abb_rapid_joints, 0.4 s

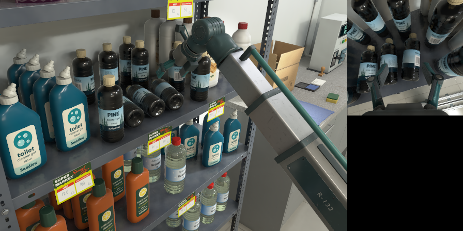R joints 5 124 119 119 -1 -83 12, 774 -68 1393, 66 -8 -75, -25 -96 -13, 80. Torso joints 680. Base. Camera 107 663 1756, 59 -66 -46, -74 -68 3
MoveAbsJ [5.1,124.3,118.6,118.6,-1.0,-82.7,12.3], vmax, fine, tool0;
g_MoveTo 80.0;
Set_torso [679.9];
Set_base [0.0,0.0,0.0];

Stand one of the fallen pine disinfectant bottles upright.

MoveAbsJ [7.4,119.7,136.0,136.0,-0.7,-81.3,17.6], vmax, fine, tool0;
